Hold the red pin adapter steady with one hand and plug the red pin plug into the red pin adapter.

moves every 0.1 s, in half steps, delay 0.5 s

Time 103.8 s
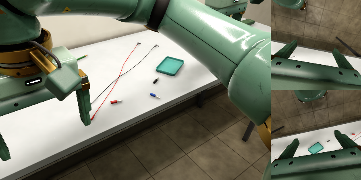C537 R556565389501600500417500445110e619510424 L466566308500600500416500445110e512532360

hold
R502498499 L502500499e506482501
Le517450502
Le524426499
Le526412491
Le526410485
Le526414478
R500500500 Le523412470
L503498500e525410464
Le521412454
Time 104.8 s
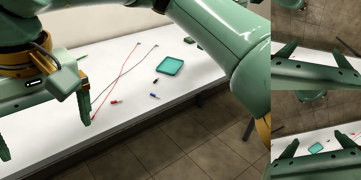C537 R556565389501600500417500445110e619510424 L466566308500600500416500445110e515523360

L502500499499500498500e516414445
Le512416436
L501498502500502500500e512426436
R496502495499506498500 L502500509e511456462
R491508494496512498500 L503504518500504500500
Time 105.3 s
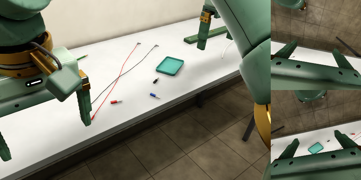C537 R556565389501600500417500445110e619510424 L466566308500600500416500445110e522495351

R480516490493522498500 L503512530500508500500
R472520486492530496500 L504516542500512500500
R467522482489534496500 L505518546499514498500
R464524482489536496500 L506518548499514498500e514506512
R461524482489536498500 L505518549500514500500e514504509
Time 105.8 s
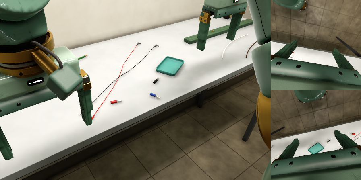C537 R555565388502600498414500448110e618511424 L467566310500600500416500446110e525481340

R460524480489536498500 L505518549500514500500e514510515
R458524481489536498500 L505518549500514500500e512516519
R454524482490534500460 L505518549500514500460e512516519
R452524483488534501460 L503520548500514500460e510516517
R450522483490534503460 L503520548500514500460
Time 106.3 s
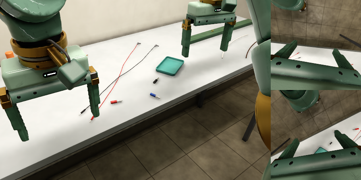C537 R547571385504599490404501473110e612516423 L468571321501600499410500455110e528484344

R448524484490536503460 L503520548500516500460
R446524485488536504500 L503520548500516500460
R448524487488536504500 L505522546500516500500
R446524488489534506500 L505522546499516498500
R443526491489534506500 L502522546500516500500
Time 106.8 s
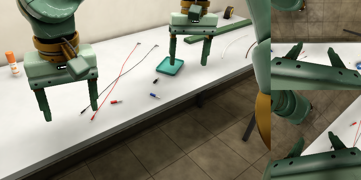C537 R536577380500598479400501505065e603525420 L468576334501600498406500467068e531487348

R442526493490536507500 L502524546500516500500
R442526496490536507500 L504524545498518501500e501518512
R443524498490536507500 L504526545498518501500
R444526502492536509500 L503528543500518500500
R444526505493536510500 L501530542500518500500
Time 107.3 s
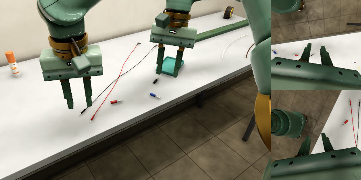C537 R521584377489595471407501536035e597534416 L469582347501600496402500481029e533493353

R445526507493534510500 L501530537500520500500
R447526510493534510500 L501530534500520500500
R450528513493536510500 L500530530498518501500
R450528517494536512500 L499532526498518501500
R453530521494536512500 L501534522500520500500
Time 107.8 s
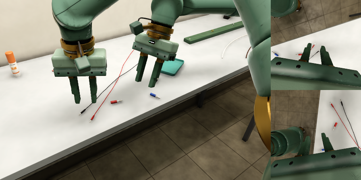C537 R506591376475591468423501564035e591543411 L470589359500600495400500497029e533498357

R457530523496536511500 L500534517500520500500e486518505
R461528525497534512500 L498534511498518501500e485516504
R468524524498530511500 L498530507498516501500
R480522517499520508500 L500524503
R490518510501510504500 L501516502
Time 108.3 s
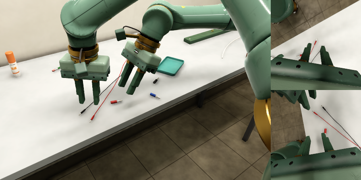C537 R493598379458587473447501585035e588551405 L470598367499600494401500515029e532505360

R495512504
R498502501501502502500
hold
hold
hold
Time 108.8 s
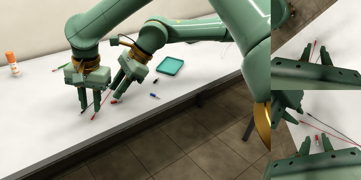C537 R485606385446582482469501595035e587557401 L470606369498600493404500527029e529509361

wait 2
L500498497
L500498497500502500500
hold
R502498499
hold
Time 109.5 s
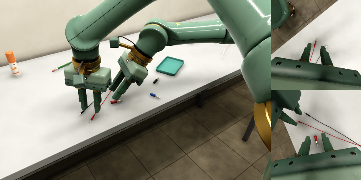C537 R484606385445582483470500596035e587558401 L470606369498600493404500527029e529510361

R502502499500500500487 L503504500500500500489
R504508495 L504510502
R504516492 L504520505
R504524495 L504526505
R502526496 L503526500
R502522499 L502522499
R502514499 L502516499
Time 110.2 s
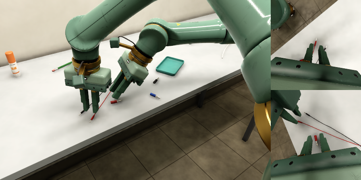C537 R484607385445582483470500596022e587558401 L470607369498600493404500528018e529510361

R502508499 L501510502
R502504499 L500506500
hold
hold
R500502500500500500479 L500500497500498500483
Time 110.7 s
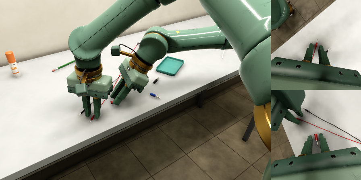C537 R485613384445582483470500596022e587561400 L470613370498600493404500528018e528514362

hold
R500502500
hold
hold
hold
hold
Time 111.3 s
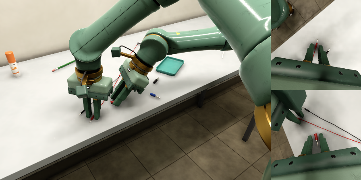C537 R485613384445582483470500596018e587562400 L470614370498600493404500528004e527515363

R500498500 L501488502
R500492500 L500474503500498500500
R502484499496504498500 L498464504500486500500
R502480496490510497500 L498462504500474500500
R501480494485516496500 L499468506499466496500
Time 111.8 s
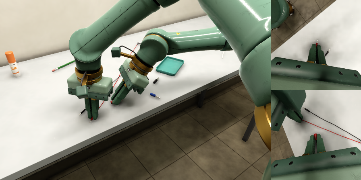C537 R485613384445582483470500595008e587562400 L470614370498600493404500527004e527515363

R498482494482518496500 L496474505498464491500e484496495
R498486494480520497500e500508497 L496480505500464487500
R498490491480520497500 L495482506501466484500
R500494490480520497500 L498484507502466483500
R500496490482518499500 L498488507504466482500
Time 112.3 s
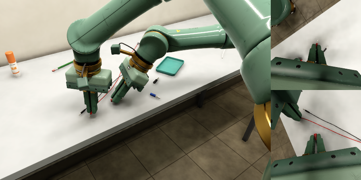C537 R485610384445582482475505597008e587561401 L470607371499600493401500515004e530513362

R500498493483516500500 L496492508504466482500
R500500493486514501500 L496494508505466484500
R499500496490510500500 L497496510508466484500
R500500497493508500500 L499496508508466484500
L499498508508466484500
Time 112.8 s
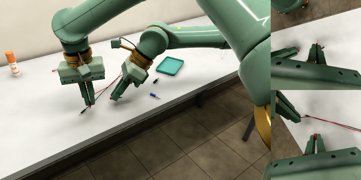C537 R485608382444580478491521597008e587562400 L469603372512599494402511486004e524512361

L499502508509466486500e482514496
L499504508512466486500
L500504507512466486500
L500504507512466486500
L500506507513466488500e492512499
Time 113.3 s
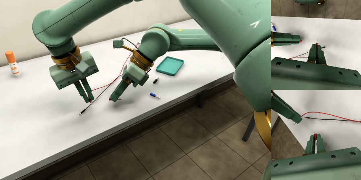C537 R484608381442577475502532595008e589565400 L468601375527596506413527458004e515514358

L502508509514466489500
L503508508513466490500e498514504
L505508506513466490500
L505508506516466491500
L505508506517466492500
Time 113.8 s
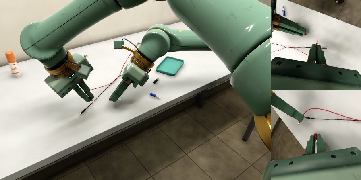C537 R484608381441577475503533594008e589565400 L468602377535590524435542437004e511516356

L506508505515466494500
L509508506516466495500
L509506506516466495500
L508506504516468495500
L508506501516470498500
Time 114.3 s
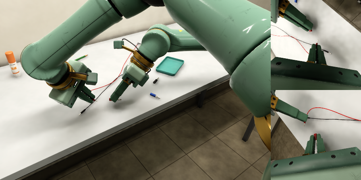C537 R484608381442577475503533595008e589565400 L469605379533583546460556427004e510519357

L507504500514474499500
L507502500510478500500
L507502500504488499500
L508502501503494500500e503496500
L506500501
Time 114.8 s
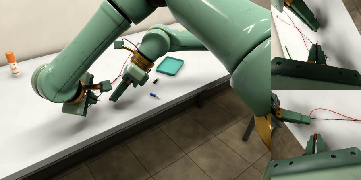C537 R484608381442577475503533595008e589565400 L471607381518572567488570429004e513519358

hold
hold
hold
L501498502
L504498505500498500500
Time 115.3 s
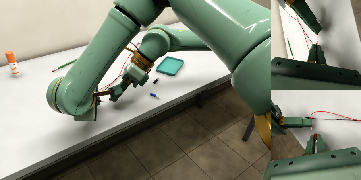C537 R484608381441577475503533595008e589565400 L472608381509567574498574433004e514519359

L506498508
L506498508500498500500
L506498505500498500500
hold
L506498501
L506498501
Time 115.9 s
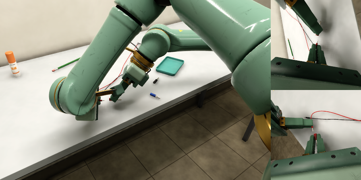C537 R484608381442577475503533595008e589565400 L473608382508567574498574433004e515519359

L506498501
L504500499
hold
hold
L502498499
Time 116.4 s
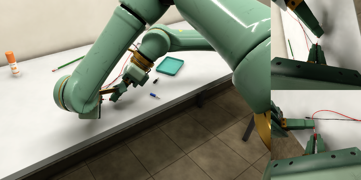C537 R484608381442577475503533595008e589565400 L474608383508567574499574433004e517519360

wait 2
L502498499
hold
L504498499
hold
L506498501
L507498500
L509498498
L512498499
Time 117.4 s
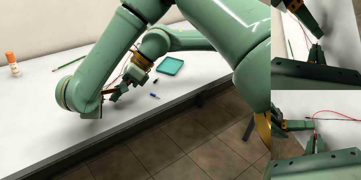C537 R484608381442577475503533595008e589565400 L475608383508567574499574433004e517519360

L514498499500500500500
L516500498
R498500501500500500500 L516500498
L516500498
L514498499
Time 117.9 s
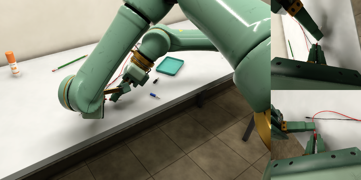C537 R484608381442577475503533594008e589565400 L476608383507567574499574433004e518518361

R497498500
L504498499
L499500498
L496500498
L493500498
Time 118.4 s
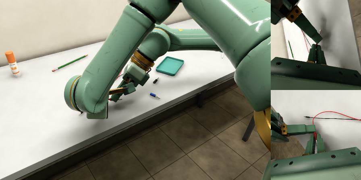C537 R485608381442578474502533594008e589565401 L478608383506567574499574433004e521518361

hold
L496498498
hold
hold
L499498498501500502516
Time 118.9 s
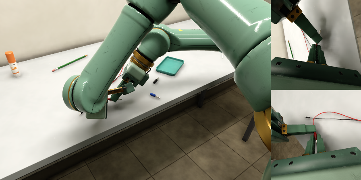C537 R484608381442577475502533594008e589565400 L478608383507567574499574433004e520518361

L500498497
L497488490
L488474481497498500500
L469456476487498500500
L452444473477500500500
R501498502506498501500 L438438481471502502500
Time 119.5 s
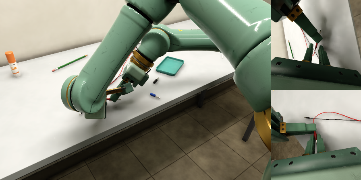C537 R484608381442577475503533594008e589565400 L478608383507566574499575433020e519518361

R501498504513494500500 L430440493470500500540
R500500507523488500500 L424442502470500500540
R503502510528482501500 L424444505473500500540
R503510510533480500500 L426448508476500501540e470502487
R503516510531482502500 L434456509478500501539e464504485
